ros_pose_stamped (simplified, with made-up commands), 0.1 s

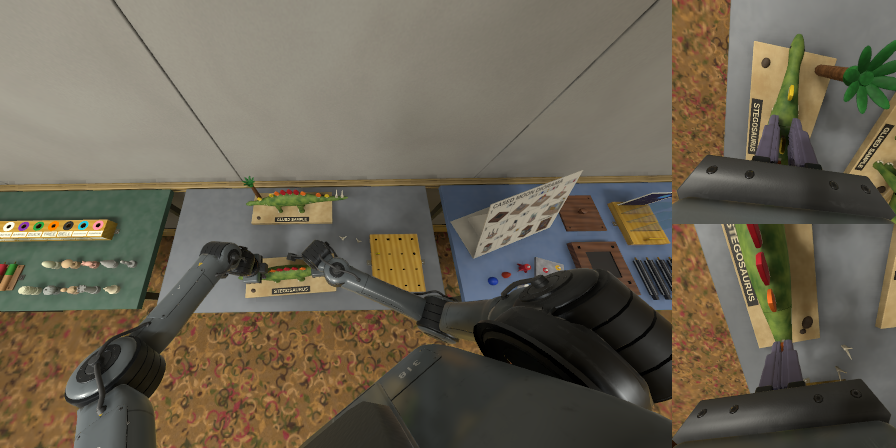R 368 -67 149, 2 1 -100, 87 -50 1, 3. L 478 129 127, 0 0 -100, 87 -50 0, 17. Base. Camera 207 -31 996, 30 -20 -93, -56 -83 0
right_pose: {position: {x: 0.3682, y: -0.0671, z: 0.1487}, orientation: {x: -0.865, y: -0.501, z: -0.011, w: 0.002}}
right_gripper: {position: 0.0033}
left_pose: {position: {x: 0.4780, y: 0.1291, z: 0.1265}, orientation: {x: 0.865, y: 0.502, z: 0.002, w: 0.001}}
left_gripper: {position: 0.0171}
base: {forward: 0.0000, left: 0.0000, turn_left: 0.000}

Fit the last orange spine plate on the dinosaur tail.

right_pose: {position: {x: 0.3667, y: -0.0672, z: 0.1448}, orientation: {x: -0.865, y: -0.501, z: -0.011, w: 0.002}}
right_gripper: {position: 0.0004}
left_pose: {position: {x: 0.4763, y: 0.1301, z: 0.1207}, orientation: {x: 0.865, y: 0.503, z: 0.004, w: -0.003}}
left_gripper: {position: 0.0173}
